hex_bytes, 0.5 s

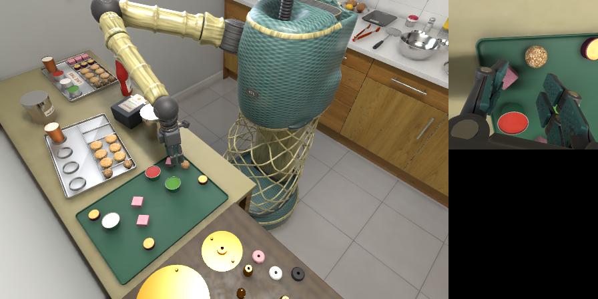R -181 859 733, 3 100 -8, 42 -9 -90, 53. Base. Camera 938, 2 74 67, 100 -2 0

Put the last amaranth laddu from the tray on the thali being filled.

9678928A78067F3854873800800800
